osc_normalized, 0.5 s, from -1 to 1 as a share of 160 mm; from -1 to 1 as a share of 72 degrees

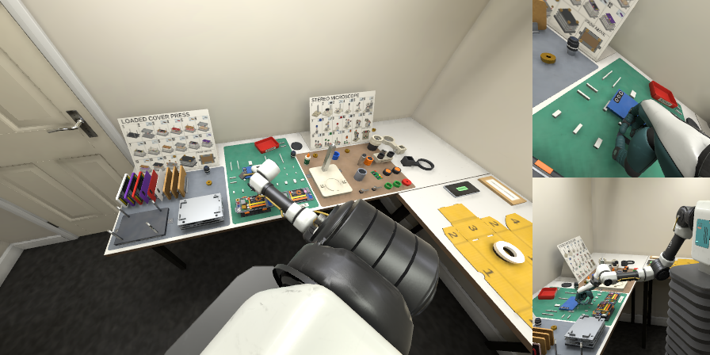R 479 -443 804, 7 5 -100, 87 -49 3, 0, tips 18 35 106, 19 54 108, 7 45 65, -10 42 59, -22 41 53. Base. Head -47 49. Camera 49 -62 1504, 45 -48 -76, -73 -69 1

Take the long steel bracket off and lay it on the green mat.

[0.000, 0.001, -0.141, 0.000, 0.000, 0.000, 1.00, 0.000, 0.000, 0.000, 0.000, 0.000, 0.000, 0.000, 0.000, 0.000, 0.000, 0.000, 0.000, 0.000, 0.000, 0.000, 0.000, 0.000, 0.000, 0.000, 0.000]
